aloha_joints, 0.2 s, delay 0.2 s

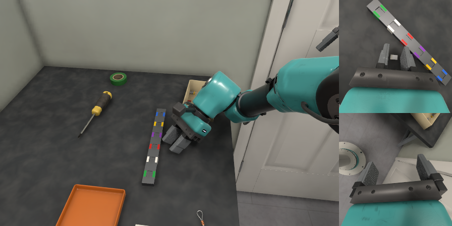R joints -2 11 127 12 16 92, 504 -257 1021, 45 37 -81, 88 -34 33, 94. L joints -20 71 78 -77 71 -41, 778 69 824, 29 68 -67, 92 -39 0, 30. Camera 513 442 1342, 45 -60 -66, -81 -59 0
[-0.342, 1.241, 1.359, -1.338, 1.236, -0.719, 0.31, -0.037, 0.188, 2.214, 0.214, 0.273, 1.604, 1.00]

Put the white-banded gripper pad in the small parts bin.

[-0.342, 1.241, 1.359, -1.338, 1.236, -0.719, 0.14, -0.037, 0.188, 2.214, 0.214, 0.273, 1.604, 1.00]
